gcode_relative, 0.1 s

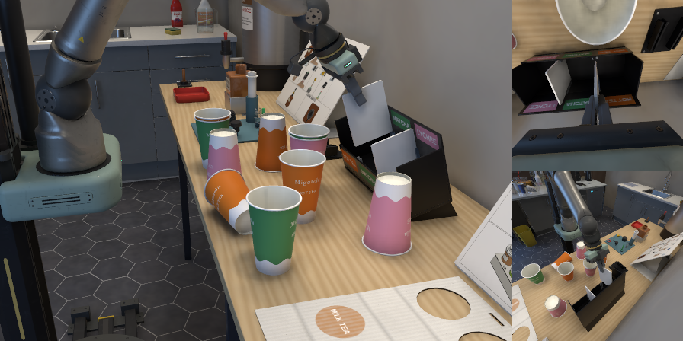R 672 -153 208, 55 0 -84, 0 100 0, 3. Camera 180 -1163 502, 23 89 -39, 97 -25 0

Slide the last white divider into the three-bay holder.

G91 G1 X2.7 Y0.0 Z-7.0 A0.0 B0.0 C0.0 S0.0
